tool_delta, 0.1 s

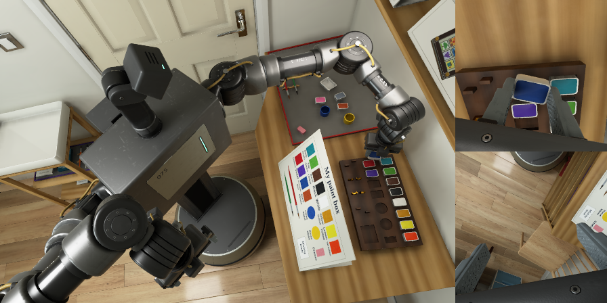R -184 688 64, 0 100 0, 67 0 74, 110. L 381 1100 463, 0 100 0, 97 0 -23, 41. Base. Camera 1178, -14 90 42, 99 16 0

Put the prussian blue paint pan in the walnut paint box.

R500500500 L449511499500500481494 B500500500
